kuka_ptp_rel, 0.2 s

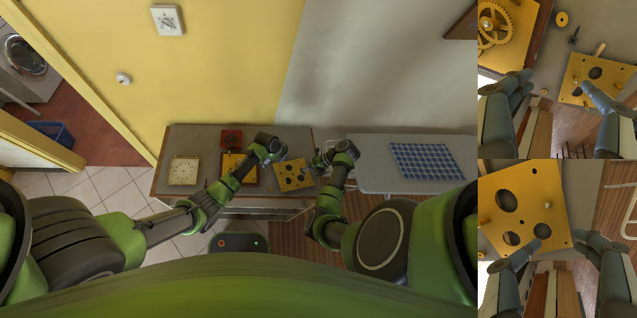R joints 30 9 82 35 -111 63, 455 -370 84, 0 0 -100, 6 -100 0, 50, tips 0 -34 145, 12 33 147, -12 33 146. L joints -40 20 74 22 -61 143, 494 -172 132, -1 1 -100, 32 -95 -1, 74, tips 0 46 146, 12 -45 147, -12 -45 147. Torso joints 817. Base. Head 0 63. Camera 97 -3 953, 45 0 -89, 0 -100 0

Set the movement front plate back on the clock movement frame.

R: PTP_REL {A1 -0.05, A2 -0.07, A3 0.13, A4 0.01, A5 -0.01, A6 0.07}
R: GRIP(50.6)
L: PTP_REL {A1 -2.19, A2 4.30, A3 -10.73, A4 -0.14, A5 6.99, A6 0.66}
L: GRIP(74.1)
